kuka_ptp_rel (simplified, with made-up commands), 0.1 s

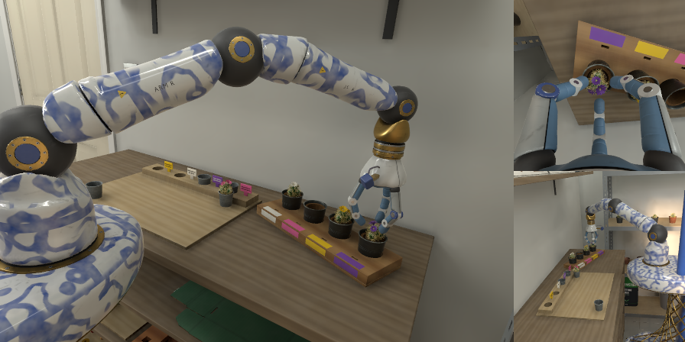R joints 33 61 -20 51 17 71 -101, 527 -413 106, -1 0 -100, 62 79 -1, 38, tips 0 -27 147, 23 13 147, -23 13 147. Torso joints 594. Base. Camera -167 -523 435, 81 49 -33, 53 -84 5

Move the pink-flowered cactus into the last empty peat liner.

PTP_REL {A1 -1.84, A2 -2.61, A3 -0.13, A4 3.97, A5 -0.23, A6 -1.28, A7 1.26}
GRIP(42.9)
